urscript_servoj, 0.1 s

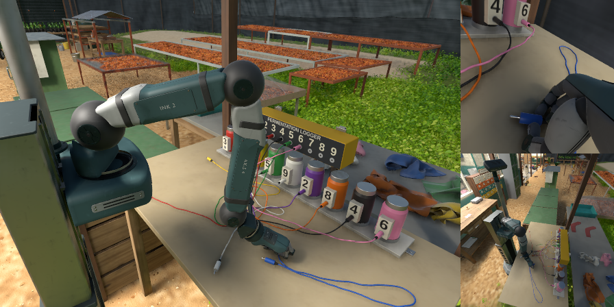R joints 30 68 121 -52 35, 472 -200 857, 33 21 -92, 54 -84 0, 5, tips 17 33 106, 18 61 108, 6 43 73. Torso joints 820. Base. Camera 5 -672 1540, 46 76 -46, 85 -52 0
servoj([0.5209, 1.1786, 2.1145, -0.9002, 0.6111])
rq_move(243)
set_thumb([0.017, 0.033, 0.106])
set_index([0.018, 0.061, 0.108])
set_middle([0.006, 0.043, 0.073])
set_torso([0.820])
set_base([0.000, 0.000, 0.0000])

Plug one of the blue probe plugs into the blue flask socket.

servoj([0.5151, 1.1834, 2.1127, -0.9067, 0.6097])
rq_move(250)
set_thumb([0.018, 0.036, 0.105])
set_index([0.019, 0.059, 0.106])
set_middle([0.006, 0.044, 0.072])
set_base([0.000, 0.000, 0.0002])
